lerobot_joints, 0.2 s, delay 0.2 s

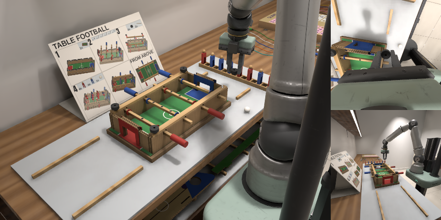R joints 62 14 22 114 -5 54 -141, 359 -291 153, 0 2 -100, -97 -23 -1, 27. Torso joints 430. Base. Camera -189 637 715, 57 -59 -57, -74 -67 -4
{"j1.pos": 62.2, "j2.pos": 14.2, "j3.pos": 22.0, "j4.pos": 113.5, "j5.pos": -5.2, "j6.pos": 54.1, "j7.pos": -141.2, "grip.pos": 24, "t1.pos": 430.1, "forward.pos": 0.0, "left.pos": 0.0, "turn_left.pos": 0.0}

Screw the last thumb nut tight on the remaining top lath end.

{"j1.pos": 60.0, "j2.pos": 10.6, "j3.pos": 26.3, "j4.pos": 117.4, "j5.pos": -5.9, "j6.pos": 53.1, "j7.pos": -151.4, "grip.pos": 0, "t1.pos": 430.1, "forward.pos": 0.0, "left.pos": -0.1, "turn_left.pos": 0.0}
